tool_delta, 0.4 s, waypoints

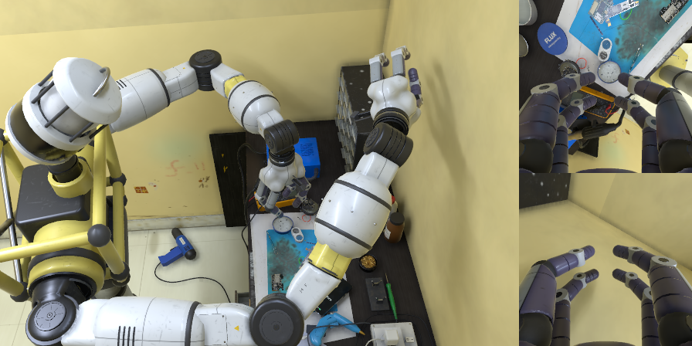R 341 819 1096, 27 7 96, -44 -88 19, 37, tips 29 -34 233, 29 28 232, -29 28 232, -29 -29 232. L 8 1357 1058, 0 100 1, -81 1 -59, 46, tips 29 38 233, 29 -34 232, -29 -34 232, -29 34 232. Camera 1488, -4 75 66, 100 6 0

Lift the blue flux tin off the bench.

R484498543492479484515t500495502i500510502m500510502r500490502 L507512545499501505515t500506501i500489502m500489502r500510502
